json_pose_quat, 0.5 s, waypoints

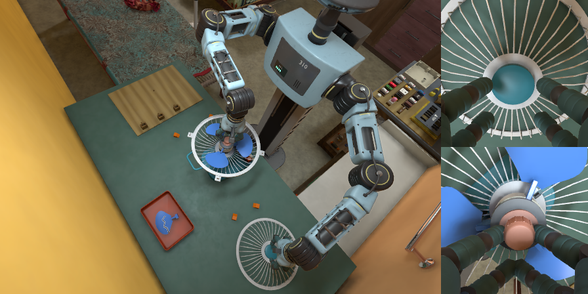R 440 49 246, 0 0 -100, 72 -70 0, 19, tips 18 -14 130, 19 22 131, -19 5 130, -19 -4 130. L 532 493 104, 0 0 -100, 72 70 0, 38, tips 19 27 131, 19 -27 131, -19 -27 131, -19 27 131. Base. Camera 776 299 971, -34 -28 -89, -79 60 11
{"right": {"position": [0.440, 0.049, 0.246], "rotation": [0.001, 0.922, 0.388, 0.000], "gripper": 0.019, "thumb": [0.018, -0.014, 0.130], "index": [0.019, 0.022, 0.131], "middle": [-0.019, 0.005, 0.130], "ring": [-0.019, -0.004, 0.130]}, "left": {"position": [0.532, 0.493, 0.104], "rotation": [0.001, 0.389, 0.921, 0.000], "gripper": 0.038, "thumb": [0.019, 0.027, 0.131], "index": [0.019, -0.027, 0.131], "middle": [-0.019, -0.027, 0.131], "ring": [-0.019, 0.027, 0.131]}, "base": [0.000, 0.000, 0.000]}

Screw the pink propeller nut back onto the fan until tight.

{"right": {"position": [0.439, 0.063, 0.244], "rotation": [0.001, 1.000, 0.017, -0.001], "gripper": 0.004, "thumb": [0.019, 0.018, 0.110], "index": [0.019, -0.025, 0.098], "middle": [-0.019, -0.034, 0.093], "ring": [-0.019, 0.035, 0.093]}, "left": {"position": [0.533, 0.493, 0.103], "thumb": [0.019, 0.028, 0.132], "index": [0.019, -0.028, 0.132], "middle": [-0.019, -0.028, 0.131], "ring": [-0.019, 0.028, 0.131]}}
